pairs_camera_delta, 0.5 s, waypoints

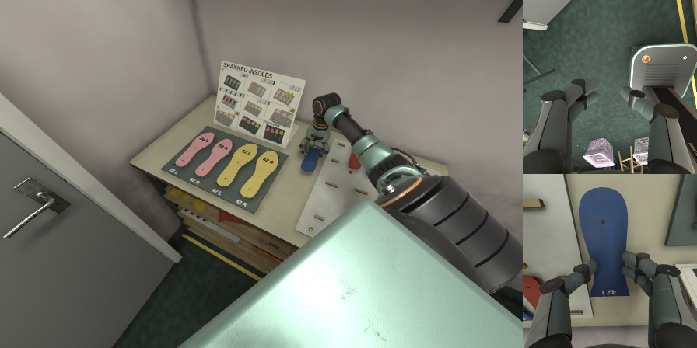R 219 -86 845, 0 61 79, -89 -35 28, 34, tips 0 -26 145, 12 25 147, -12 25 147. L -327 549 508, -9 69 72, 86 -31 40, 30, tips 0 24 145, 12 -23 147, -12 -23 147. Base. Head -36 52. Camera 1512, 0 -61 -79

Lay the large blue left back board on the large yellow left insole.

R: position x=-195 y=+36 z=-29 rotation rx=-0.2 ry=-0.2 rz=+0.2 grip=-15 thumb thumb_x=+0 thumb_y=+15 thumb_z=-5 index index_x=+0 index_y=-12 index_z=-4 middle middle_x=+0 middle_y=-12 middle_z=-3 | L: position x=+0 y=+0 z=+0 thumb thumb_x=+0 thumb_y=+0 thumb_z=+0 index index_x=+0 index_y=+0 index_z=+0 middle middle_x=+0 middle_y=+0 middle_z=+0 | base forward=+0 left=+0 turn_left=+0.0
